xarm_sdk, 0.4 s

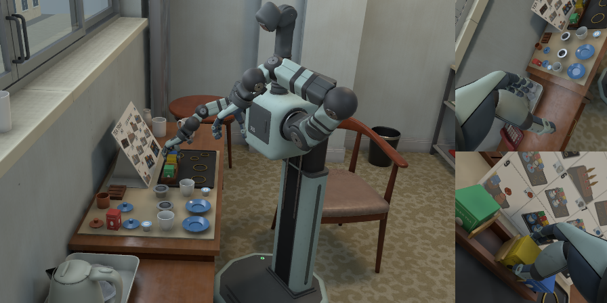R 254 -534 702, 0 1 -100, 87 -49 0, 39, tips 13 13 104, 20 64 105, 5 64 105, -8 36 47. L 333 157 1108, -12 13 -98, -64 75 18, 70, tips 13 2 105, 17 -81 105, 3 -81 105, -11 -81 102. Base. Camera 1013 1326 1678, -45 -79 -42, -88 48 4
right.set_servo_cartesian([254.3, -534.2, 702.2, -179.8, -0.3, 60.4])
right.set_gripper_position(408)
right.move_thumb(12.6, 12.7, 104.4)
right.move_index(20.1, 64.0, 105.4)
right.move_middle(5.4, 64.0, 105.3)
right.move_ring(-8.4, 36.0, 46.5)
left.set_servo_cartesian([332.8, 156.9, 1108.5, 169.9, -0.2, -139.6])
left.set_gripper_position(742)
left.move_thumb(12.5, 2.2, 104.7)
left.move_index(17.2, -80.9, 105.2)
left.move_middle(3.5, -80.6, 105.4)
left.move_ring(-10.6, -81.1, 102.0)
base.move(0.0, 0.0, 0.0)

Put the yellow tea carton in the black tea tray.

right.set_servo_cartesian([254.0, -534.5, 696.4, -179.8, -0.3, 60.4])
right.set_gripper_position(452)
right.move_thumb(12.6, 10.1, 104.4)
right.move_index(20.2, 66.1, 105.5)
right.move_middle(5.5, 66.2, 105.4)
right.move_ring(-8.3, 36.0, 46.5)
left.set_servo_cartesian([332.7, 156.8, 1108.5, 169.9, -0.3, -139.6])
left.set_gripper_position(745)
left.move_thumb(12.3, 2.9, 104.5)
left.move_index(17.1, -80.9, 104.9)
left.move_middle(3.5, -80.5, 105.4)
left.move_ring(-10.4, -81.0, 102.1)
base.move(0.1, 0.0, 0.0)
